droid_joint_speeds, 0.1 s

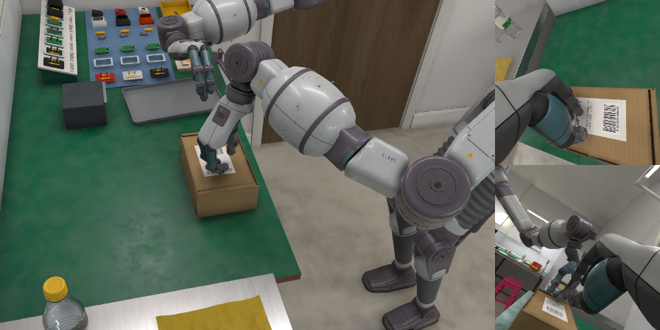R joints 72 40 -55 64 -24 78 83, 755 -155 978, -7 83 -56, -3 56 83, 20, tips 22 37 153, 30 78 154, 6 78 154. L joints 80 24 -63 93 42 -104 90, 745 25 915, -25 -18 -95, -77 -56 31, 22, tips 22 -36 153, 30 -79 155, 5 -79 155. Torso joints 492. Base. Camera 980 914 1731, -23 -70 -68, -96 26 6

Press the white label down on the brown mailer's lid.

[-0.01, 0.01, 0.00, 0.03, 0.00, -0.02, 0.00, 0.83, 0.000, 0.000, 0.000, 0.000, 0.000, 0.000, 0.000, 0.000, 0.000, 0.06, -0.24, -0.30, 0.06, -0.53, -0.13, 0.26, 0.81, 0.000, 0.000, 0.000, 0.000, 0.000, 0.000, 0.000, 0.000, 0.000, 0.000, 0.000, 0.000, 0.00]
